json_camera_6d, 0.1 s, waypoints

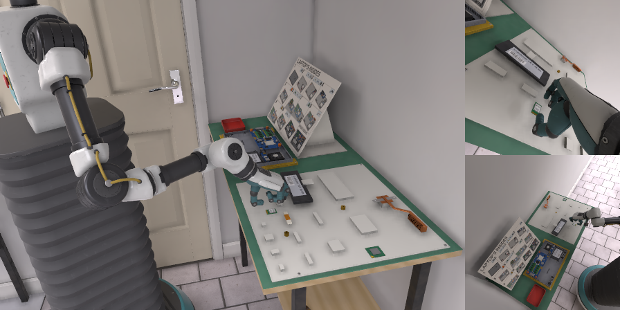R 108 141 1058, 11 88 46, 98 -17 9, 21, tips 17 22 106, 17 72 108, 6 43 74, -10 40 66, -21 39 59. Base. Camera 642, -7 -89 -46
{"arm": {"position": [0.108, 0.141, 1.058], "rotation": [-0.160, -0.445, 0.881, 0.981, -0.170, 0.093], "gripper": 0.021, "thumb": [0.017, 0.022, 0.106], "index": [0.017, 0.072, 0.108], "middle": [0.006, 0.043, 0.074], "ring": [-0.010, 0.040, 0.066], "little": [-0.021, 0.039, 0.059]}, "base": [0.000, 0.000, 0.000]}

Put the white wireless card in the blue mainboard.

{"arm": {"position": [0.111, 0.157, 1.065], "rotation": [-0.152, -0.448, 0.881, 0.982, -0.168, 0.084], "gripper": 0.022, "thumb": [0.017, 0.021, 0.107], "index": [0.016, 0.073, 0.108], "middle": [0.006, 0.043, 0.074], "ring": [-0.010, 0.040, 0.066], "little": [-0.021, 0.039, 0.060]}, "base": [0.001, 0.000, 0.000]}
